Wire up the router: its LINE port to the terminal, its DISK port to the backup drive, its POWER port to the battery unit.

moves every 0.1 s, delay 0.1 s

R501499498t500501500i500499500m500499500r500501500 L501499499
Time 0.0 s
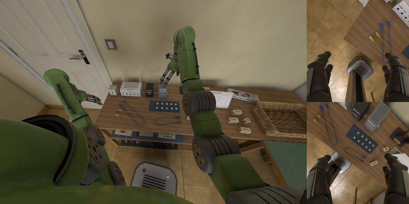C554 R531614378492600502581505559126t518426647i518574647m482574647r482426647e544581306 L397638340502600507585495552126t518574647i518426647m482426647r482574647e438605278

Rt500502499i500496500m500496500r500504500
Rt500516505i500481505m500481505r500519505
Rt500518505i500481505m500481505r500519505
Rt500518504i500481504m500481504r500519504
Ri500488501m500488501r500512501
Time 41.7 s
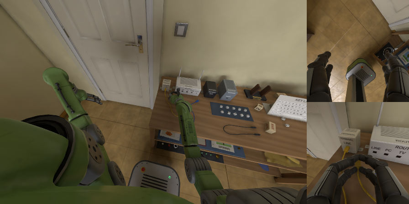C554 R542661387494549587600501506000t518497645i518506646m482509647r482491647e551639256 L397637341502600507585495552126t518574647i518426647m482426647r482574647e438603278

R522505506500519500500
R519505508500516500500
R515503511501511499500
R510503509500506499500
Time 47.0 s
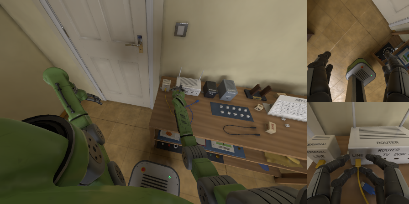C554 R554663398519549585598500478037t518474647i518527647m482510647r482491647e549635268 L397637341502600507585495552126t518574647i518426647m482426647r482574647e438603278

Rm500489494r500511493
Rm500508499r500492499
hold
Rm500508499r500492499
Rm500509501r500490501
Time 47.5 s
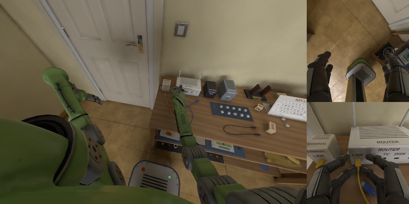C554 R554664398519549585598499478037t518474647i518527647m482513646r482488645e549635268 L397637341502600507585495552126t518574647i518426647m482426647r482574647e438603278

Rm500504501r500495501
hold
hold
Rm500499500r500501500
hold
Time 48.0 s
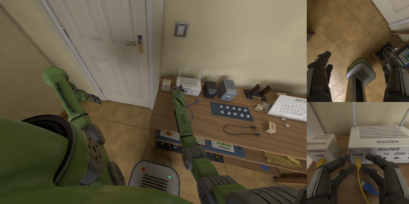C554 R554664398519549585598500478037t518474647i518527647m482520647r482480647e549635268 L397637341502600507585495552126t518574647i518426647m482426647r482574647e438603278

hold
R500488495t500497500i500503500m500510500r500490500
R500477491t500495500i500505500m500512500r500488500
R506467486500502501500e501503493 Le500499501
R515467482499505501500
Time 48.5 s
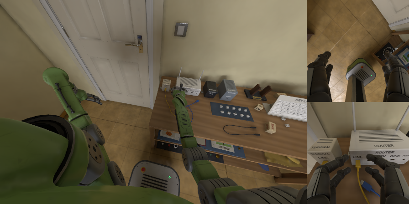C554 R554658396519549585598499478044t518470647i518530647m482528647r482472647e549636266 L397637341502600507585495552126t518574647i518426647m482426647r482574647e438603278

R528479482499509501500
R539496483498512501500
R545505484497514501500
R547507484497514501500
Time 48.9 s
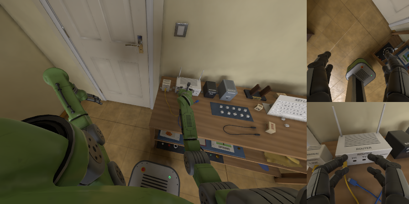C554 R567652389530551581594501465047t518469647i518531647m482531647r482469647e551637263 L397637341502600507585495552126t518574647i518426647m482426647r482574647e438603278

R546508484497514501500
R544507485497513501500
R538506487498511501500
R530504490499509501500
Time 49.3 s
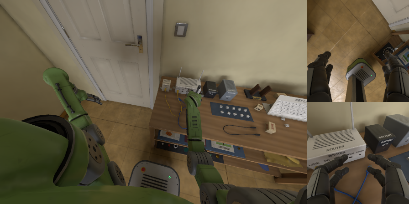C554 R586655382543555571586500448047t518469647i518531647m482532647r482469647e554637262 L397637341502600507585495552126t518574647i518426647m482426647r482574647e438603278

R518502493499506500500
R506500497
hold
hold
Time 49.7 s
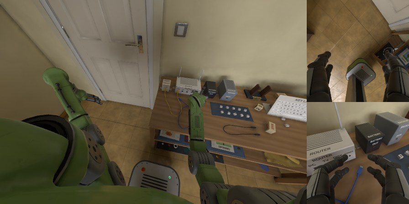C554 R592656380548556568582500442047t518469647i518531647m482532647r482469647e555637262 L397637341502600507585495552126t518574647i518426647m482426647r482574647e438603278

R499509498503501498500t500506500i500495500m500494500r500506500
R498519497506502496500m500490500r500510500
R497526496508502495500t500506500i500495500m500495500r500505500
R497526498508502495500t500506500i500495500m500495500r500505500
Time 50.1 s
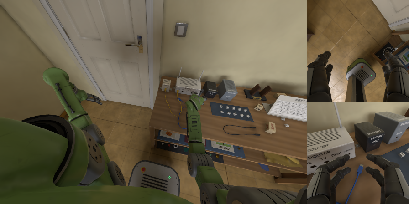C554 R592661380551550570581500441038t518474647i518528647m482525647r482475647e555639260 L397637341502600507585495552126t518574647i518426647m482426647r482574647e438603278

R499522498505501496500i500495500m500497500r500503500
R501515500t500502500i500498500m500498500r500502500
R501510500t500507498i500490497m500489497r500511497
R501508500t500501500i500498500m500499500r500501500
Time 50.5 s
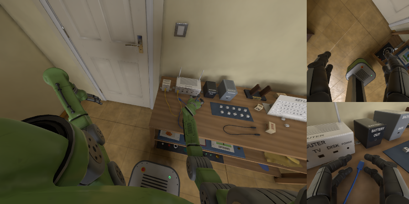C554 R591670380554544572580500440029t518478647i518523647m482522647r482478647e554641258 L397637341502600507585495552126t518574647i518426647m482426647r482574647e438603278

R501505499t500499500
R501502499
Rr500497501
Rm500503501r500497501
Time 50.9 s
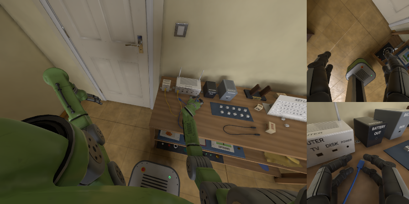C554 R592671380554544572580500440026t518479647i518521647m482519646r482481646e554641258 L397637341502600507585495552126t518574647i518426647m482426647r482574647e438603278

Rt500503500i500497500m500499501r500501501
R501501499t500505500i500495500m500497501r500503501
Rt500505500m500496501r500504501
R501501499t500505500i500495500m500495500r500505500
Rt500505500i500495500m500494500r500506500
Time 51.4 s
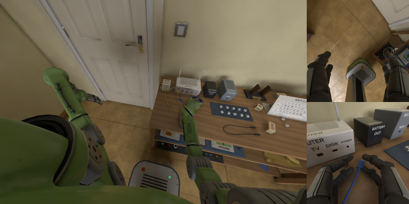C554 R592671380554544572580500440019t518483647i518517647m482518647r482482647e554641258 L397637341502600507585495552126t518574647i518426647m482426647r482574647e438603279

Rt500505500i500495500m500494499r500506499
Rt500505500i500495500m500494500r500506500
Rt500505500i500495500m500493500r500506500
Rt500505500i500495500m500498499r500501500
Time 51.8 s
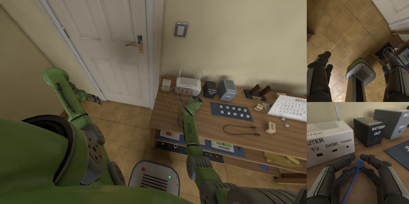C554 R592671380554544572580500440007t518489647i518512647m482514647r482488647e554641258 L397637341502600507585495552126t518574647i518426647m482426647r482574647e438603278

Rt500505500i500495500
Rt500501500i500499500m500496499r500503499
Rt500508496i500487494m500483494r500516494
Rt500519488i500471482m500467482r500531482
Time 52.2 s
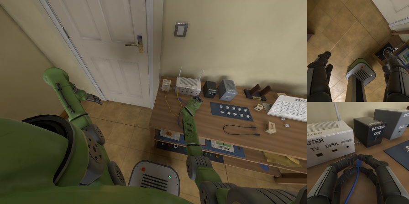C554 R592671380554544572580500440000t518493647i518508647m482512647r482490647e554641258 L397637341502600507585495552126t518574647i518426647m482426647r482574647e438603278

Rt500529480i500459468m500455467r500543468
R500499499t500531478i500458465m500453462r500546463
R500488498499500501500t500530479
R501474498498500502500
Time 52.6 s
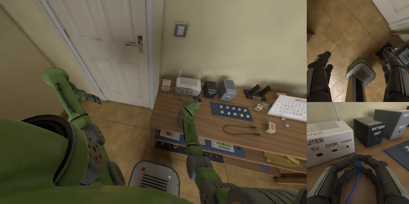C554 R591671380554544572580500440000t518496645i518505645m482510647r482492647e554641258 L397637341502600507585495552126t518574647i518426647m482426647r482574647e438603278

R506459496498499502500t500529479r500546462
R513454494497498502500
R528463490497495502500
R541477488497492502500
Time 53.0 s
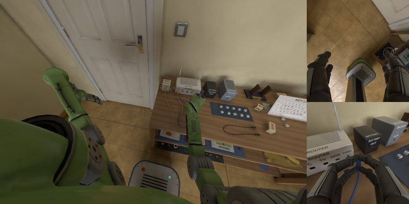C554 R594657378552548571581500441000t518496645i518505645m482510647r482492647e555639258 L397637341502600507585495552126t518574647i518426647m482426647r482574647e438603278

R550490486498490502500
R553497486499489501500
R553501485499489501500
R553501485499490501500
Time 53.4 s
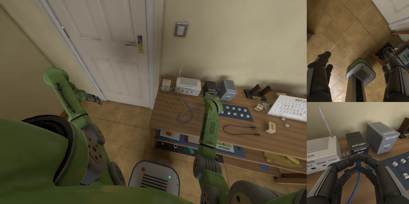C554 R615651373539552576589500454000t518496645i518505645m482510647r482492647e564638256 L397637341502600507585495552126t518574647i518426647m482426647r482574647e438603278

R552501486499490500500
R552502486499489500500
R552503486499489500500
R551505488500489500500
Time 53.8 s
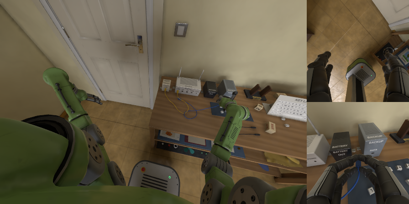C554 R634652368528553580594500467000t518496645i518505645m482510647r482492647e572636257 L397637341502600507585495552126t518574647i518426647m482426647r482574647e438603278

R539517497504492499500t500526481i500461469m500455465r500544466
R526528507508495498500t500520486i500469477m500461474r500537474
R514528513508498498500t500514491i500477485m500469482r500530482
R507517515505500498500t500507495i500486492m500478489r500521489
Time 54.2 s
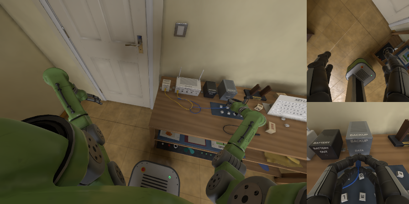C554 R651659367518548586598501479000t518496645i518505645m482510647r482491647e584633261 L397637341502600507585495552126t518574647i518426647m482426647r482574647e437603278

R501508510t500500499i500497498m500488495r500511495
Rt500497500i500502500m500492497r500507497
hold
hold
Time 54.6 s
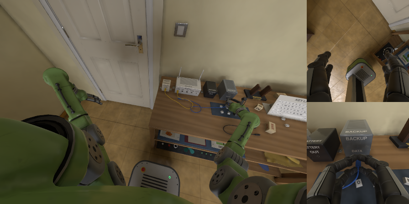C554 R653664372519544588598500479000t518493645i518506645m482510647r482491647e586632263 L397637341502600507585495552126t518574647i518426647m482426647r482574647e438603278

Rt500506497i500492496m500485493r500515493
Rt500519490i500474484m500467480r500532480
R499500500t500528480i500462469m500454464r500545464
R499499501501500500500t500523485i500469476m500459470r500541470
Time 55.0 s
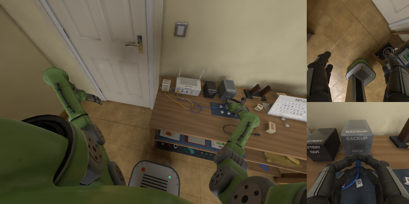C554 R653664372519544588598500479000t518495644i518505644m482510647r482491647e586632263 L397637341502600507585495552126t518574647i518426647m482426647r482574647e438603278

R499499500t500515490i500477485m500466479r500533479
Rt500508495i500486492m500474486r500525486
Rt500501499i500495498m500484493r500516493
Rt500496501i500504502m500493497r500507497
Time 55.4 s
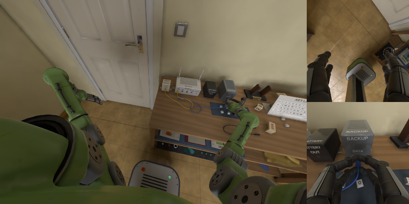C554 R653664372519544588598500479000t518494643i518505643m482510647r482491647e585632263 L397637341502600507585495552126t518574647i518426647m482426647r482574647e438603278

Rt500478503i500519504
Rt500478503i500517503
Ri500516502
Rt500494500i500511500
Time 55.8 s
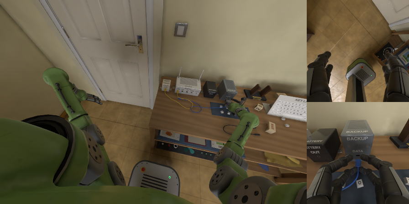C554 R653664372519544588598500479024t518477646i518517647m482510647r482491647e585632263 L397637341502600507585495552126t518574647i518426647m482426647r482574647e438603278

Rt500499500
Rt500501500i500504500
Ri500501500
Rt500499500i500501500
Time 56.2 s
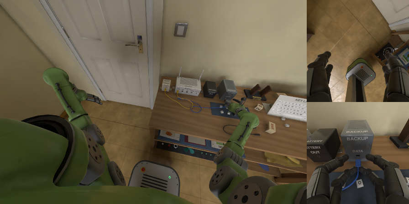C554 R653664372519544588598500479041t518471646i518528647m482510647r482491647e585632263 L397637341502600507585495552126t518574647i518426647m482426647r482574647e438603278

Rt500498500i500502500
Rt500497500i500503500
Ri500503500
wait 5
R500499499
hold
hold
R501499502500497500500
R502498505500494500500
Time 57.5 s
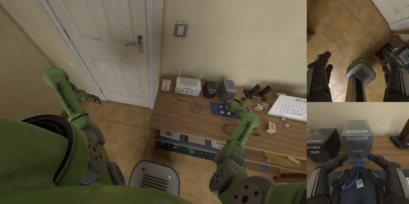C554 R653664372519544588598500479046t518469646i518531647m482510647r482491647e585632263 L397637341502600507585495552126t518574647i518426647m482426647r482574647e438603278

R503498506500495500500
R502500505
R501499505
R501498505
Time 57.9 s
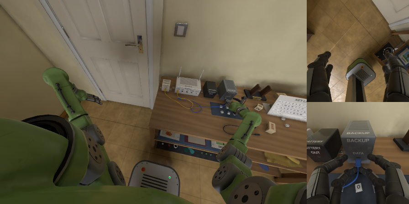C554 R653664374514544589599500485046t518469646i518531647m482509647r482491647e589629266 L397637341502600507585495552126t518574647i518426647m482426647r482574647e437603278

Rt500505500i500495500
hold
hold
hold
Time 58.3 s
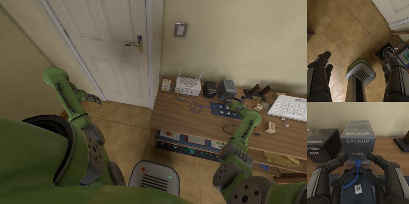C554 R654664376514544589599500485040t518472646i518528647m482509647r482490647e590629267 L397637341502600507585495552126t518574647i518426647m482426647r482574647e438603279

R500497504
R500496506
R501496507
R501497508
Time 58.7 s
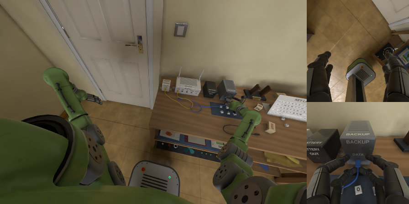C554 R654664376514544589599500485036t518474646i518526647m482509647r482490647e590628267 L397637341502600507585495552126t518574647i518426647m482426647r482574647e438603279

R501498509
R501498509
hold
hold
R500499503
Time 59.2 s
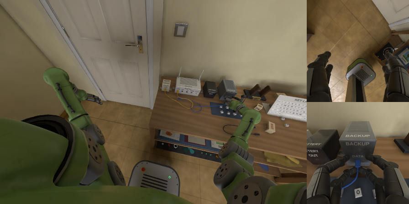C553 R654663378514545588599500485036t518474646i518526647m482509646r482490647e591627269 L397637341502600507585495552126t518574647i518426647m482426647r482574647e438603279

R500499501
R500500499
R499500497
R499500497
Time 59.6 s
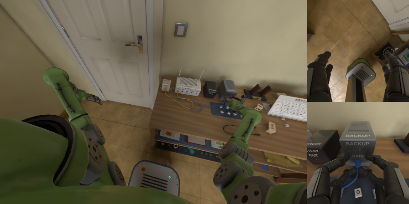C554 R654663377514544589599500485036t518474646i518526647m482509646r482490647e591627268 L397637341502600507585495552126t518574647i518426647m482426647r482574647e438603279

hold
Rm500493497
hold
Rm500510500r500491500
Rm500509498r500491499
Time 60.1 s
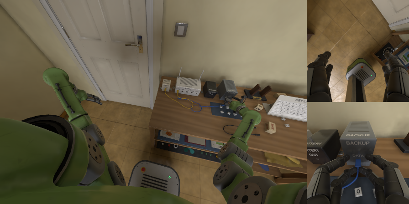C554 R654663376514544589599500484036t518474646i518526647m482509647r482490647e590628267 L397637341502600507585495552126t518574647i518426647m482426647r482574647e438603278

Rr500492499
Rm500508500r500492500
Rm500504501r500497500
hold
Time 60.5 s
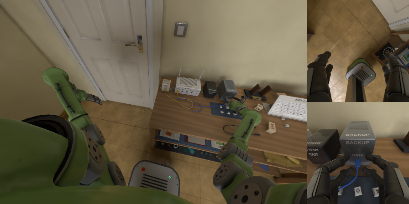C554 R654664376514544589599500484036t518474646i518526647m482519645r482481646e590628267 L397637341502600507585495552126t518574647i518426647m482426647r482574647e438603278

Rm500500501
hold
hold
Rm500499500
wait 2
R498487495t500504500i500495500m500501500r500499500
R494474492
R484467490499497500500t500504500
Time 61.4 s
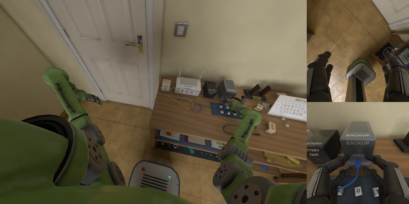C554 R654662375514544589599500484035t518474646i518525647m482520647r482480646e589628266 L397637341502600507585495552126t518574647i518426647m482426647r482574647e437603278

R471467490499494500500t500504499i500492498m500493498r500507498
R459479494498491500500t500501500i500499500m500501500r500499500
R451495500497488501500
R448503503497487501500m500504501r500496501
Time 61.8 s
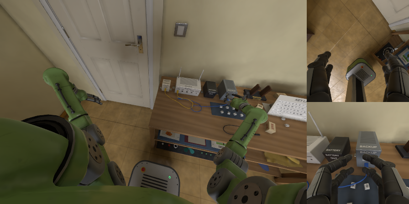C554 R643650372508545589600500491023t518479646i518518646m482517646r482483646e584631262 L397637341502600507585495552126t518574647i518426647m482426647r482574647e438603278

R447505504497487500500e485509498
R447505503497487500500i500501500
R447506503497486500500
R446505503497486500500
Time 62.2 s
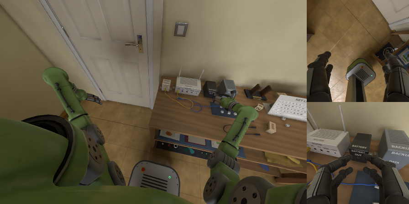C554 R621651373493549587600500509026t518479646i518521647m482521647r482479646e577634260 L397637341502600507585495552126t518574647i518426647m482426647r482574647e438603278

R446505503497487500500
R447505503497487500500
R447505503498487500500
R447505503498487500500
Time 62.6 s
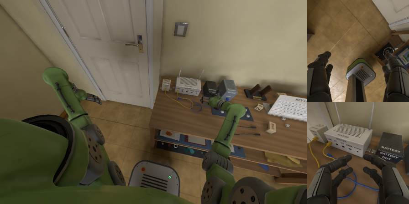C554 R598654375477553581596500527026t518479646i518521647m482521647r482479646e571635260 L397637341502600507585495552126t518574647i518426647m482426647r482574647e438603278

R448505503497487500500
R454504503497488499500
R463504502498490499500
R479502500
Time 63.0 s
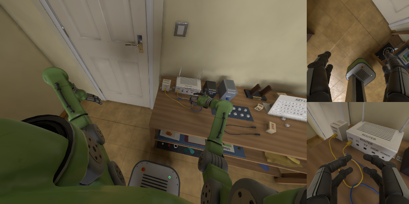C554 R574656376463557573589500545026t518479646i518521647m482521647r482479646e566635261 L397637341502600507585495552126t518574647i518426647m482426647r482574647e438603278

hold
R500499499
hold
R500499499500499500500
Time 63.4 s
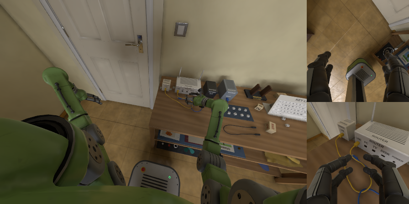C554 R570657376461557572588500548026t518479646i518521647m482521647r482479646e565635261 L397637341502600507585495552126t518574647i518426647m482426647r482574647e438603278

hold
R500504500
R499514501
R497522501
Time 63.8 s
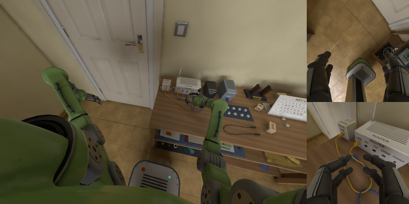C554 R570658377461558572588500548026t518479646i518521647m482521647r482479646e565635262 L397637341502600507585495552126t518574647i518426647m482426647r482574647e438603278

R496524501
R495523498
R493518493
R490513486500499500500
